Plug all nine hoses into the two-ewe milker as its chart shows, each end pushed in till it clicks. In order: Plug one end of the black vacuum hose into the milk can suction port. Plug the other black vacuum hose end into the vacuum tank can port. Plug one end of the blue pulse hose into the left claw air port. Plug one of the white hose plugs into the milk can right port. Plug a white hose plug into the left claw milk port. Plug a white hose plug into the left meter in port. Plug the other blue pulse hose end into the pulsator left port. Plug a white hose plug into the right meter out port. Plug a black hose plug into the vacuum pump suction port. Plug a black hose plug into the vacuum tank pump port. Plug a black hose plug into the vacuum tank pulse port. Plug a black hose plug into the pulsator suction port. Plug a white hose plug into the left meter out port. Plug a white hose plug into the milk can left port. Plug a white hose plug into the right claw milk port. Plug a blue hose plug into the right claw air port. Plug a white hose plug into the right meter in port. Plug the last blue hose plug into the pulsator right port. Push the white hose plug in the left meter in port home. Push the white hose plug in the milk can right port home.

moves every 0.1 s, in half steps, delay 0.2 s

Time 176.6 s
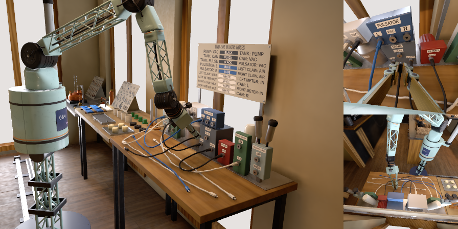C514 R539629635549567556547534419014e464460599

R505512509
R503504504
hold
hold
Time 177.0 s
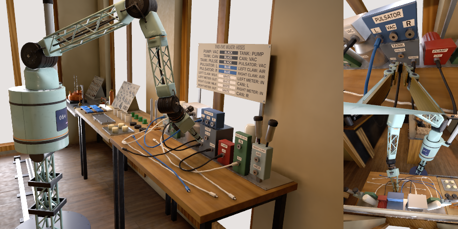C514 R541633637549566556547534419014e466464601

hold
hold
hold
R514496510502498498500
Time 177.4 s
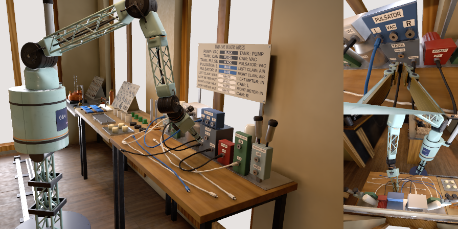C514 R541633637549566556547534419014e466464601

R527494520503498495500
R525498520
R516500512
R513500506
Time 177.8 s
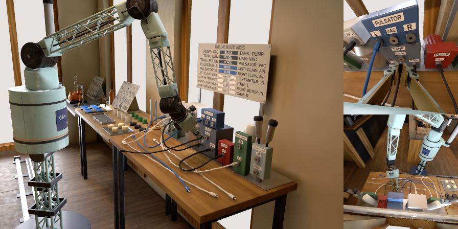C514 R545632641549565558549534420014e467465603

R513502508
R518502511
R520498511
R522498513
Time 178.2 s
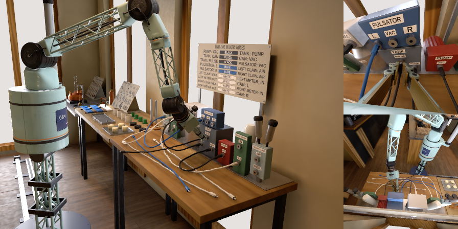C514 R548632642550565558549534420014e468466605

R524498512
R522500513
hold
R507500503
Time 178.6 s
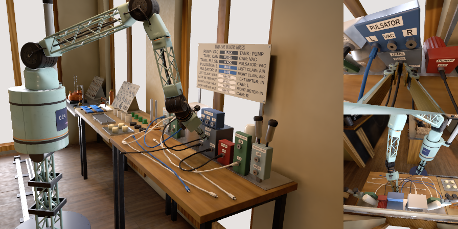C514 R550632643548566558549534420014e469466606

R498500498
R495500497
hold
R496498499
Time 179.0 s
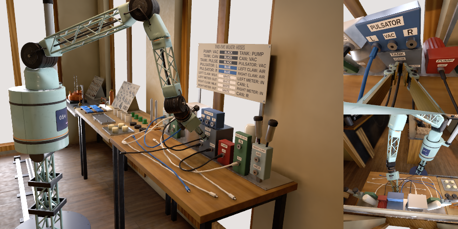C514 R549632643551564557548534419014e469467606

hold
hold
R496498499500500500513
hold
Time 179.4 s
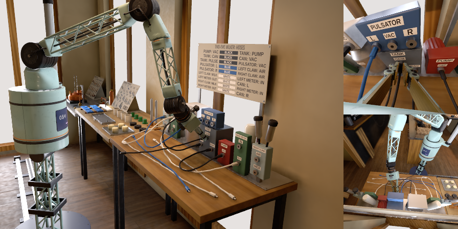C514 R549632643551564557548534419014e469467606

R495498497
hold
hold
hold
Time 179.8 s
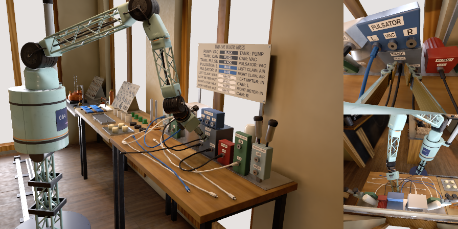C514 R549632643551564557548534419028e469466605

R491494491
R474484478
R456468462500494500500
R444456450498486500500
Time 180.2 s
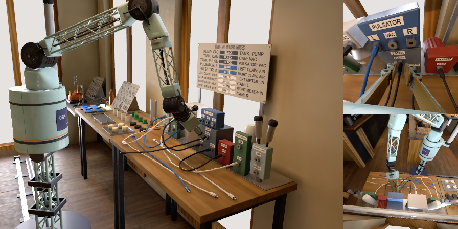C514 R546631641551565557548534419028e467464604

R437450443496478501500
R435442443496468501500
R433442448496462501500
R432444450496458501500
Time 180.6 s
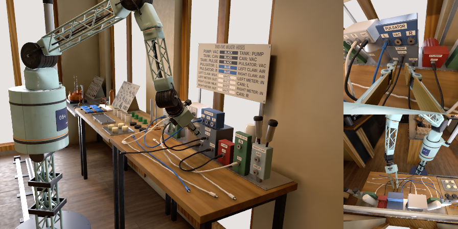C514 R533620629543566562560530426028e458453593

R429448456496458501500
R427454463494458501500
R426460469494460501500
R422466478494460501500
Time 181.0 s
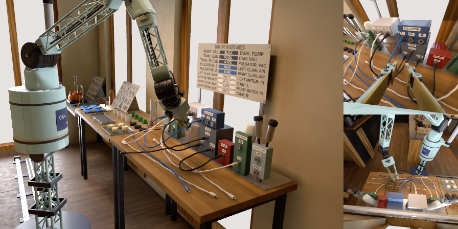C514 R518608619526568568579526445028e449444585

R421474488494458499500
R423482498494458499500
R424490508494458499500
R423498514496458499500
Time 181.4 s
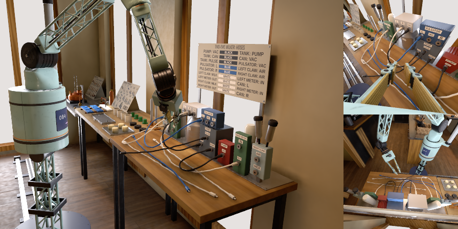C514 R501602616509572569592520468028e444437584

R425506524495460497500
R430516531495460497500
R433520539493460497500
R436528544495460497500
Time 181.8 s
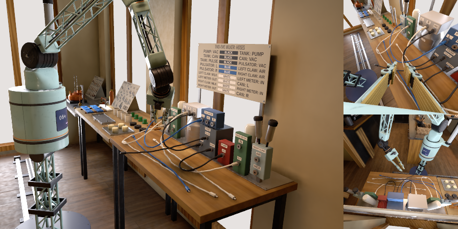C514 R484603621493574567599515494028e444434588

R439532548495460497500
R443538549495460497500
R447540553497460496500
R450542554497460496500
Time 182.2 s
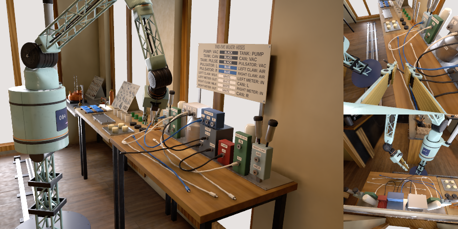C514 R471610631478577560597510522028e449435597

R454544556497462496500
R458546555499462496500
R462546552499462496500
R464548552499464496500
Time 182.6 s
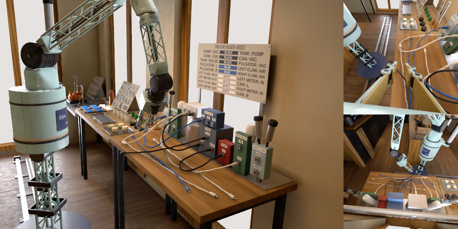C514 R461620643465578552587507549028e457441609

R465546552501464496500
R467546550501464496500
R469548551501464496500
R471546549501464496500
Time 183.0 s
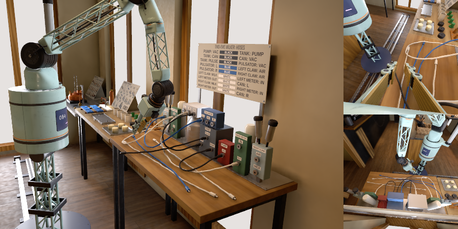C514 R453630654454579541570504571028e465449624

R476542542501468496500
R481534535499472496500
R484526527500480498500
R491518520502486498500
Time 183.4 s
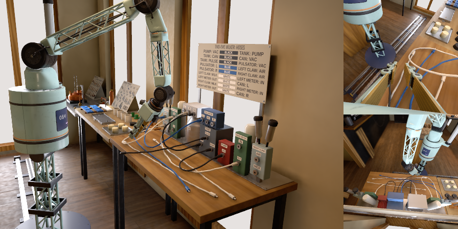C514 R447640664447579529550501587028e470456640

R494512511502492498500
hold
hold
R500498498500500500500
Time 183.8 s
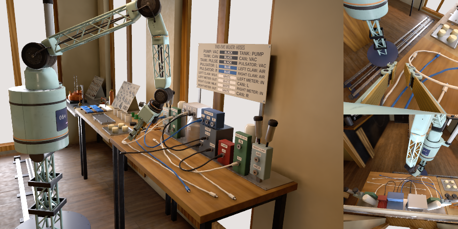C514 R446643667446580526544500590028e472459645

R500500500
hold
R497504496504500497500
R492508489509496493500
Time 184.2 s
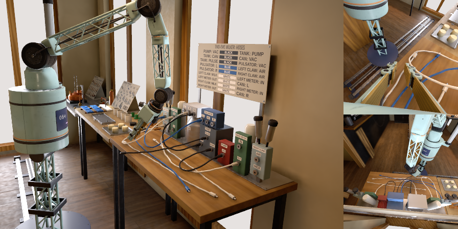C514 R446642667446580526543500590028e472459645

R485514480516494487500
R482520476522494483500
R480522473524494482500
R479520471526494482500
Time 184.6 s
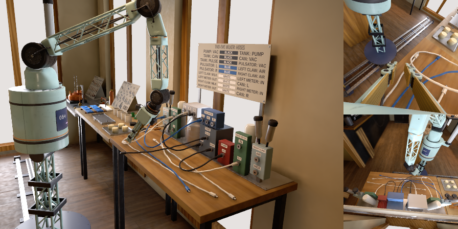C514 R443646663451581533539487591028e472460637

R479520471526494482500
R479520471526496484500
R478522473526496484500
R478522473526496484500
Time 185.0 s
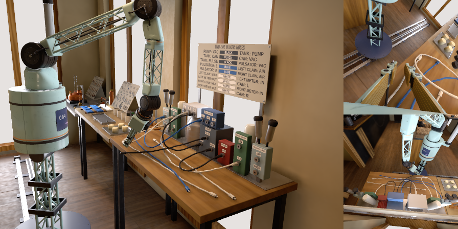C514 R438650657460579546532465588028e471465618

R478520473526496486500
R480522473526496486500
R483524482523496488500
R490530498515498494500
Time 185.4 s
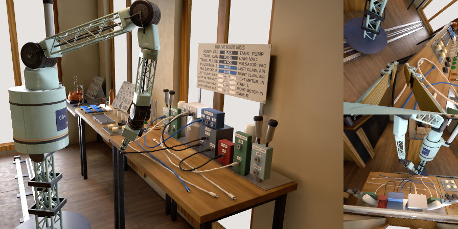C514 R434655651467573560523445580028e470476598

R498530510508498497500
R502526516
R502516512
R503508506
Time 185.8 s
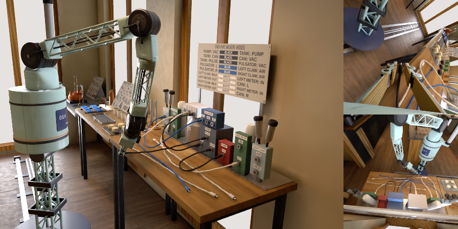C514 R432661653468569565520438576028e471486593

hold
hold
R500500500502500500472
hold
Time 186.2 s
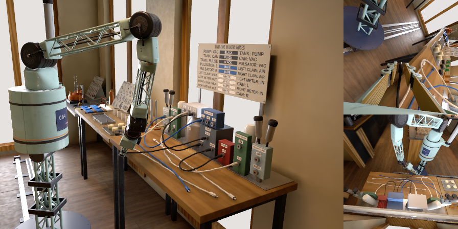C514 R433662653468569565520438576028e471486594

hold
hold
hold
hold
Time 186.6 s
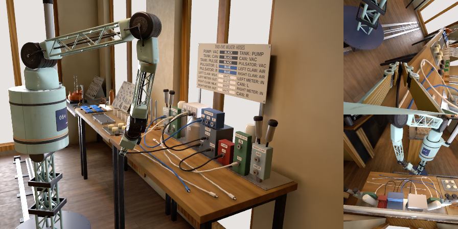C514 R433662653468569566520437575014e471487593

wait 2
R512480496493504505500
R525458490487506508500
R543440487485512510500
R556434485488518512500
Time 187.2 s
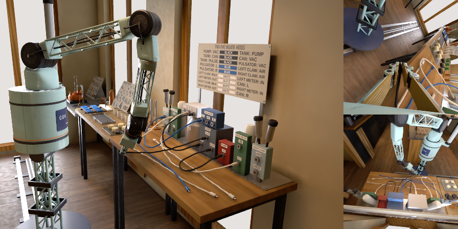C514 R435658652468571563524441577014e470480596

R569432485491526509500
R575432486495530507500
R573434485497534507500
R568436483497534507500
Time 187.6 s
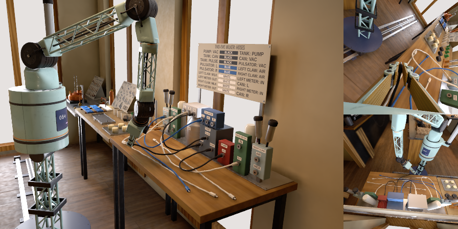C514 R450643649474574562542451576014e465462599

R564438480497534507500
R557438479497534507500
R552442480499534508500
R547444479499534508500
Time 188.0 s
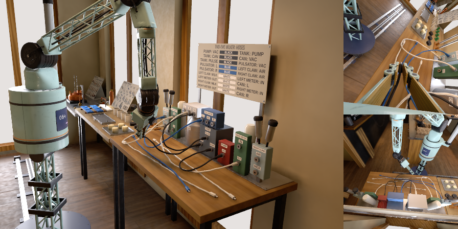C514 R463629645486576564563457565014e457448598

R545448477499534508500
R539452478499534508500
R537456478499534508500
R535458478499534508500
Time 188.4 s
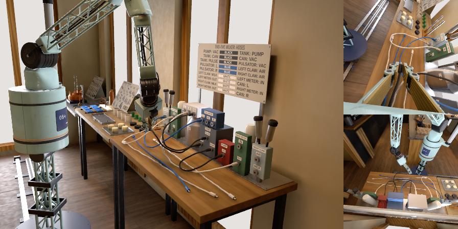C514 R473617640497576565581464546014e450438596

R531460479500534510500
R529464479502534510500
R529470481503532508500
R531474481503532508500
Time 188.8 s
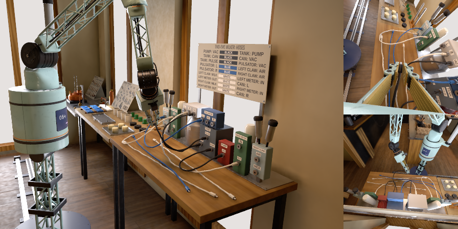C514 R480608635508577564593471524014e444430595

R532476485503534508500
R532480487503534508500
R532484487503534508500
R537486488505534507500
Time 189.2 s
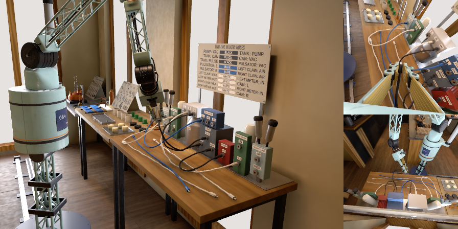C514 R487603632518576562597477499014e440426594

R539490492505534505500
R542494496505534505500
R544496497505536505500
R548498499505536505500
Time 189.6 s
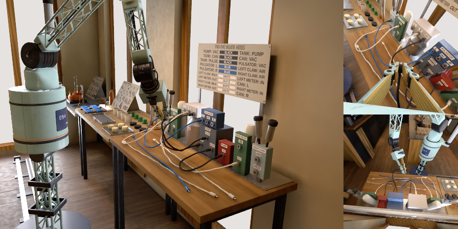C514 R496601630529575559595485473014e439425595

R553500502507536503500
R556504506507536503500
R558506509506536501500
R562508511506536501500
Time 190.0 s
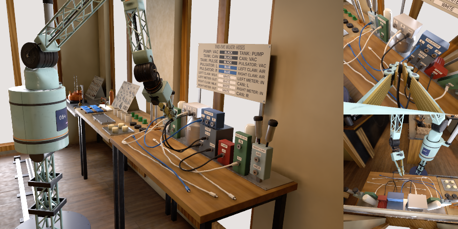C514 R507601630540574554585492448014e442425598

R567510512506536501500
R569512514504536499500
R571514515504536499500
R571514517504536499500
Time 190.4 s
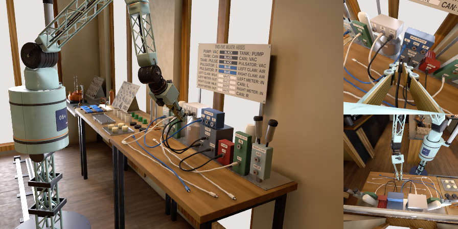C514 R521603633551572546569497427014e447429605

R566514520504528497500
R558514521502520498500
R543514520500512498500
R529512516
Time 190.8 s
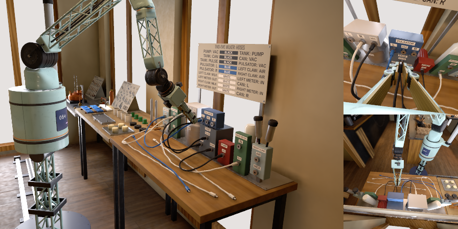C514 R536606637559571537553501415014e453433614

R514504510
R505500503500502498500
hold
hold
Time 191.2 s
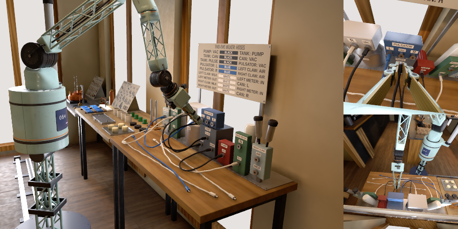C514 R540608639561571535550500414014e455435617

R514498512
R526494522500502498500
R525496520
R516502512
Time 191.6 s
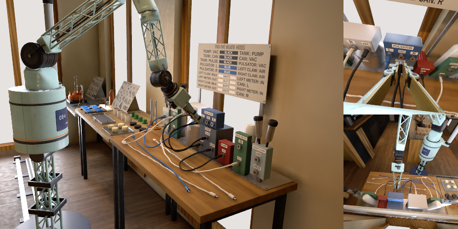C514 R543607641561571535550500413014e456435619

R513504506
R513506508
R511504506
R509500505
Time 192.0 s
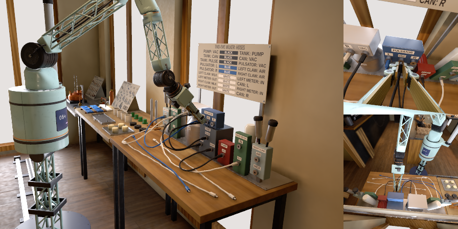C514 R546608643562570535549500413014e457436622

R507500505
R507500503
hold
hold
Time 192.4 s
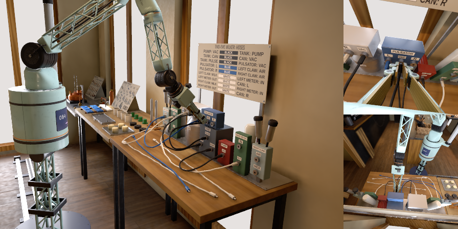C514 R547608644562571534549499413014e457436622

hold
R509500505
R515500508
R520500511
R522500513
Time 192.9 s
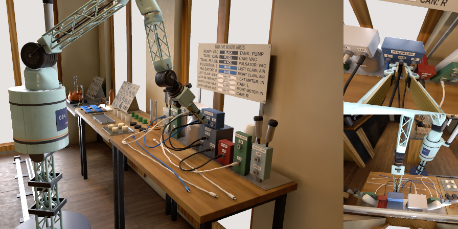C514 R547608644562571534549500413014e457437623

R522500511
R513498506
R504498501
R497498496
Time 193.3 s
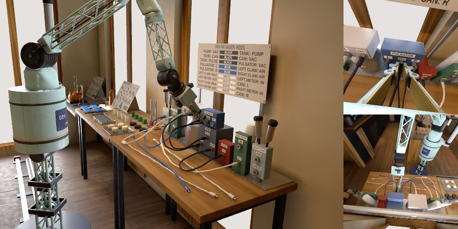C514 R549608645561572534549499413014e457437624

hold
hold
hold
R498500498500500500514
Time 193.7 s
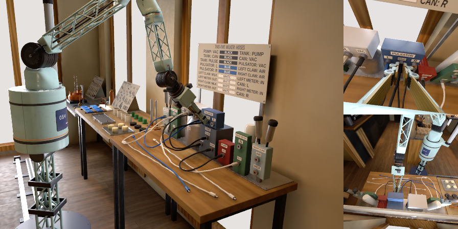C514 R549608645562570535549500413014e458437623

hold
hold
hold
hold
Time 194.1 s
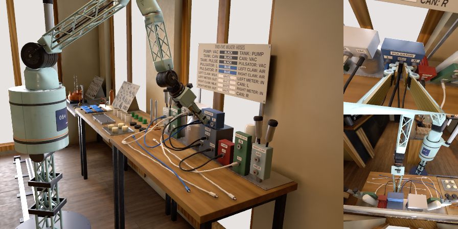C514 R548608645562570535549500413027e458437623

hold
R489492496
R471482484
R449468482500496500500
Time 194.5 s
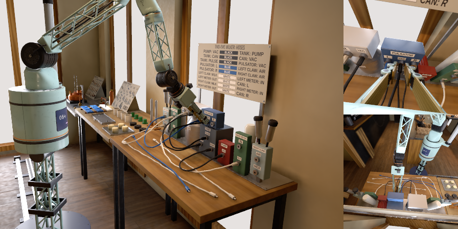C514 R548608644562570535549500413028e457436622

R432458492500488500500
R423450510500478502500
R418450531500468502500
R414456544501462504500
